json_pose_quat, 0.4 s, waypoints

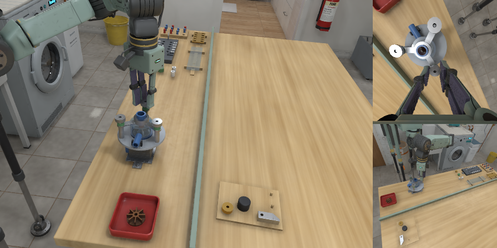R 645 -190 988, 0 -1 -100, -69 72 0, 23. Camera 617 -852 1413, 17 78 -60, 98 -16 6
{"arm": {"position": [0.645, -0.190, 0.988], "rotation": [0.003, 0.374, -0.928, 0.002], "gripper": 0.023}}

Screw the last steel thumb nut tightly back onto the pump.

{"arm": {"position": [0.646, -0.188, 0.988], "rotation": [0.004, -0.091, -0.996, 0.001], "gripper": 0.000}}
